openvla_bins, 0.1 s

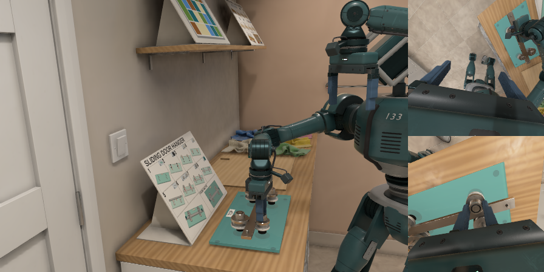R 178 243 1083, 5 98 21, -40 22 -89, 29. L 366 -84 873, 5 97 23, -40 -19 90, 110. Base. Camera 570, -5 -97 -23

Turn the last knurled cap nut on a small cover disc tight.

128 128 128 131 171 137 46 128 128 128 128 128 128 255 128 128 128
